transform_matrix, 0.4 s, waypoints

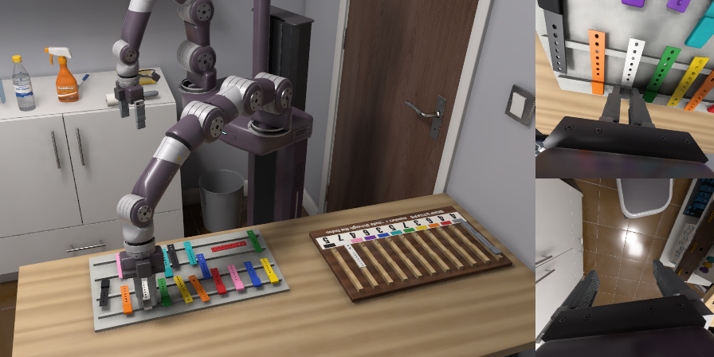R 309 -202 178, 0 0 -100, 0 100 0, 94. L 620 407 35, 10 24 -96, -93 38 0, 19. Base. Camera 1026 1266 950, -57 -63 -53, -76 65 3
right matrix: -1.000 0.001 0.004 0.309 0.001 1.000 -0.004 -0.202 -0.004 -0.004 -1.000 0.178; gripper: 0.094
left matrix: -0.364 -0.925 0.104 0.620 -0.893 0.379 0.243 0.407 -0.264 -0.005 -0.964 0.035; gripper: 0.019
base: 0.000 0.000 0.000

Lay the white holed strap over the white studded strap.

right matrix: -1.000 0.001 0.005 0.309 0.001 1.000 -0.004 -0.202 -0.005 -0.004 -1.000 0.178
left matrix: -0.364 -0.925 0.105 0.586 -0.893 0.379 0.243 0.425 -0.264 -0.005 -0.964 0.071; gripper: 0.000
